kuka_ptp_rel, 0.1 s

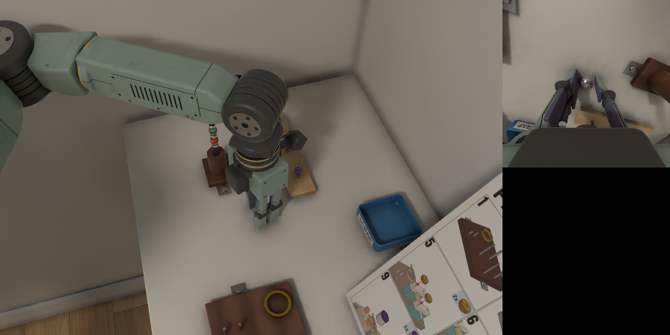R joints -41 98 86 108 81 91 -57, 686 -114 820, 0 0 -100, 18 98 0, 28. Torso joints 584. Camera 401 -405 1495, 40 43 -81, 70 -72 -4

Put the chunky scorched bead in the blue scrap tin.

PTP_REL {A1 -0.01, A2 0.52, A3 -0.65, A4 -0.17, A5 -0.68, A6 0.47, A7 0.06}
